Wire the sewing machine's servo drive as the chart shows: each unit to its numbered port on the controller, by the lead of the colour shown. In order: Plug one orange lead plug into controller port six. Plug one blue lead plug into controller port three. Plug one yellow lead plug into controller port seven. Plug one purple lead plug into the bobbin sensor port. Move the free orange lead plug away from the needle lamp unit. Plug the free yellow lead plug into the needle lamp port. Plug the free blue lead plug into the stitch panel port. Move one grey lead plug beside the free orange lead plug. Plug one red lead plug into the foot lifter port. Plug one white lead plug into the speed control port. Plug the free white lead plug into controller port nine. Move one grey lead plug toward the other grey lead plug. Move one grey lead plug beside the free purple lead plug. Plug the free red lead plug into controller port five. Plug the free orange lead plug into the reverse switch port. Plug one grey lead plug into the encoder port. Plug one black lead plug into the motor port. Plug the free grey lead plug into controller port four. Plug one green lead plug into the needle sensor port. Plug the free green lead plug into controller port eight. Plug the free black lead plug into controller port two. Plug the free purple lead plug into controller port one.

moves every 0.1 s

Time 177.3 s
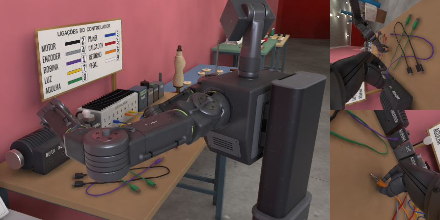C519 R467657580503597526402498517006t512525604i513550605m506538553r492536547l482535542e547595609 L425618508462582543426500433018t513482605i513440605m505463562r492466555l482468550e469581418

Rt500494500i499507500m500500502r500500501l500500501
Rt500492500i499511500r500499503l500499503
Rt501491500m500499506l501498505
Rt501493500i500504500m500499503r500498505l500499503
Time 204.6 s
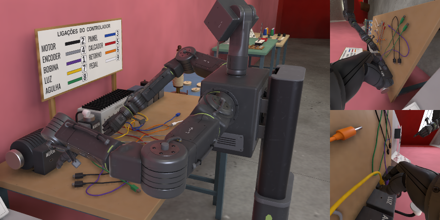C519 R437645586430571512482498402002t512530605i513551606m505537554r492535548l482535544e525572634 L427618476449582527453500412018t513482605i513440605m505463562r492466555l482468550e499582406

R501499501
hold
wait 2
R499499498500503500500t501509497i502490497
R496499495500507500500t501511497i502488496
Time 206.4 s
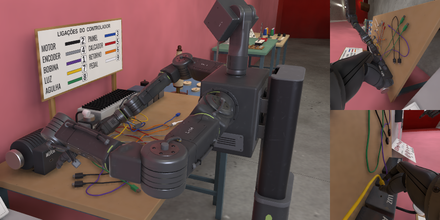C519 R431646583434570527462499408002t512530605i514550606m505538553r491536547l482535543e521579631 L427618476449582527453500411018t513482605i513440605m505463562r492466555l482468550e499582405

hold
hold
hold
hold
hold
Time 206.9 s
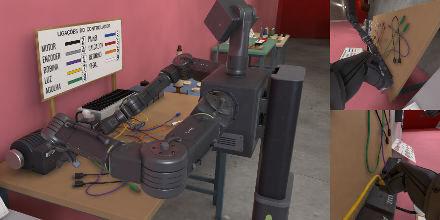C519 R431646583434570526462499408002t511530605i514550606m505538553r491536547l482535543e521579631 L427618476449582527453500412018t513482605i513440605m505463562r492466555l482468550e499582405

hold
Rt503512496
hold
hold
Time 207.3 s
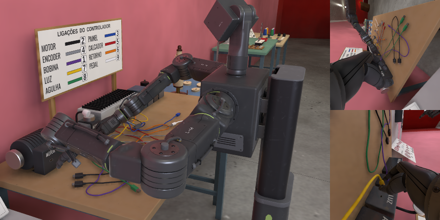C519 R431646583434570526462499408002t512530605i514550606m505538553r491536547l482535543e521579631 L427618476449582527453500412018t513482605i513440605m505463562r492466555l482468550e499582405

hold
hold
hold
hold
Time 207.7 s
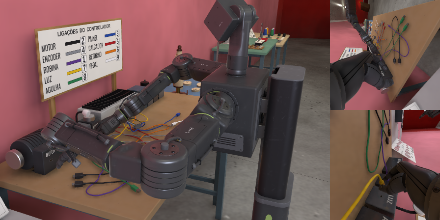C519 R431646583434570526462499408002t512530605i514550606m505538553r491536547l482535543e521579631 L427618476449582527453500412018t513482605i513440605m505463562r492466555l482468550e499582405

hold
hold
hold
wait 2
R496501505499501498500
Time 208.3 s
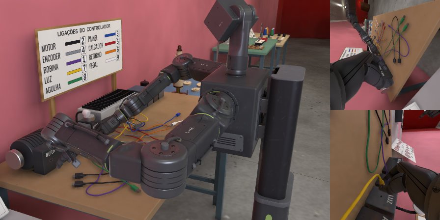C519 R431646583434570526462499408002t512530605i514550606m505538553r491536547l482535543e521579631 L427618476449582527453500412018t513482605i513440605m505463562r492466555l482468550e499582405

R491502509498503496500
R487504512497504495500
R486503512497504495500
R490502510498503496500
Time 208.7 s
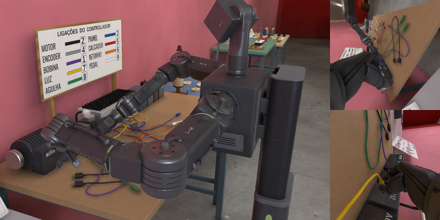C519 R427648586438574527458498409002t512530605i514550606m505538553r491536547l482535543e518576628 L427618476449582526453500411018t513482605i513440605m505463562r492466555l482468550e499582405

R495500506
R499500503
hold
hold
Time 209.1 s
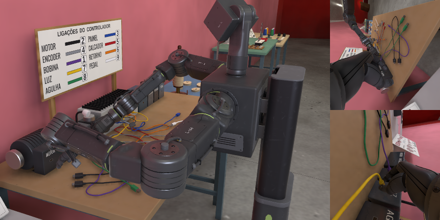C519 R425648588440576527457498410002t512530605i514550606m505538553r491536547l482535543e516574626 L427618476449582527453500412018t513482605i513440605m505463562r492466555l482468550e499582405

hold
R501499501
R500499502
R497499503
R496499503
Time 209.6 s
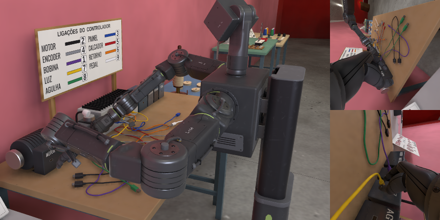C519 R425648588440576527457498410002t512530605i514550606m505538553r491536547l482535543e516574626 L427618476449582527453500412018t513482605i513440605m505463562r492466555l482468550e499582405

R496499502
hold
hold
Rt502514495i502487495
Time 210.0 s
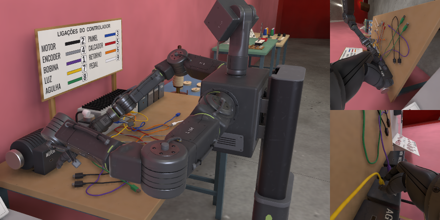C519 R424648589440576527457498410002t513530605i514550606m505538553r491536547l482535543e515573625 L427617476449582527453500412018t513482605i513440605m505463562r492466555l482468550e499582405

Rt502516494i502485494
Rt502518493i503483493
R501499502500499500500t502523490i503478490
R501499503500498500500t503525488i504475488
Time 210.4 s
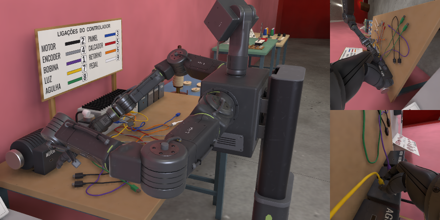C519 R424648589440576527458498409001t514530604i516550606m505538553r491536547l482535543e515573625 L427618476449582527453500412018t513482605i513440605m505463562r492466555l482468550e499582406

R500499503500497500500t502518492i500482492
R497499504t502520492i501479491
R494499505t503522490i503477489
R492499505t503525489i502475488
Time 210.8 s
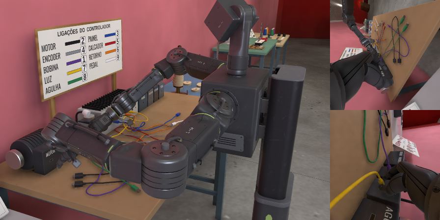C519 R423648589440576525460498408000t514531604i516550606m505537552r491536547l482535543e514572624 L427617476449582527453500412018t513482605i513440605m505463562r492466555l482468550e499582406

R492499505i502475488
hold
hold
hold
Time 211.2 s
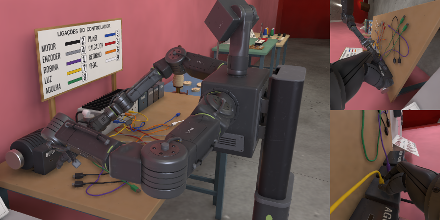C519 R422648590440576525460498408000t516531604i513550606m505537552r491536547l482535543e513571622 L427618475449582527453500411018t513482605i513440605m505463562r492466555l482468550e499582406

R498500504t500524489
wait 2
R501500503
R503500502
R504500501t499524489
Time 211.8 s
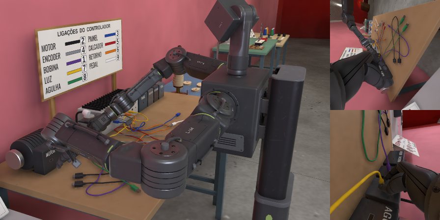C519 R422648590440576525460498408000t515531604i513550606m505537552r491536547l482535543e513571623 L427618476449582527453500411018t513482605i513440605m505463562r492466555l482468550e499582406

hold
hold
hold
hold
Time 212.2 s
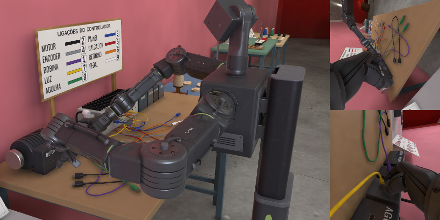C519 R422648590440576525460498408000t513531604i513550606m505537552r491536547l482535543e514572623 L427618476449582527453500412018t513482605i513440605m505463562r492466555l482468550e499582406

Rt500512496i502486495
Rt501500500i500499500
Rt500499500i500501500
Rt500499500i500501500
Rt500498499i500501499
Rt500497500i500502500
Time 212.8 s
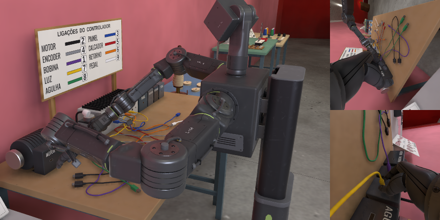C519 R422648590440576525460499409004t513529604i513554606m505537552r491536547l482535543e514572624 L427618476449582527453500412018t513482605i513440605m505463562r492466555l482468550e499582406

Rt500491500i500507499m500499504r500500502l500500502
Rt500490500i500509499m500499503r500499503l500499503
Ri500505499m500499506r500498506l500498505
Rm500500505
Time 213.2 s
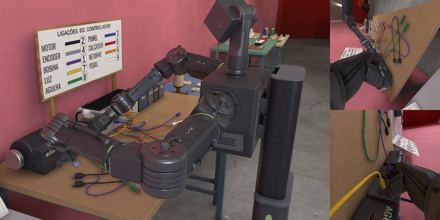C519 R422648590440576525460499409017t513519604i513561605m505536557r492534551l481533547e514572624 L427618476449582527453500412018t513482605i513440605m505463562r492466555l482468550e499582405

Rm500500505r500500503l500500503
Rm500500504r500500502l501500501
R503497500r500500502l501500501
R504493499l501500501
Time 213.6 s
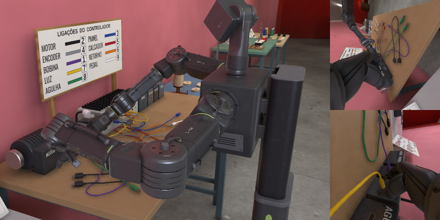C519 R422648590440576525460499409018t513518604i513561605m505536562r492534554l482533549e514572624 L427618476449582527453500412018t513482605i513440605m505463562r492466555l482468550e499582405

R509485497l500500501
R517477494r500500501l500500501
R527469490
R538463485
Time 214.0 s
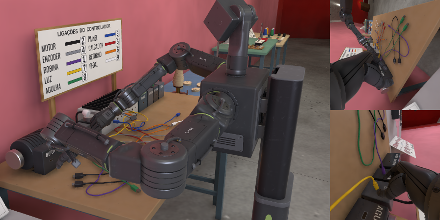C519 R428640587440575526460498409018t513518604i513561605m505536562r492534555l482533550e517567626 L427618476450582527453500412018t513482605i513440605m505463562r492466555l482468550e499582405

R545462486500501500500
R548465491500503500500
R547474505500508500500e536486523
R543486523500514500500e539498526
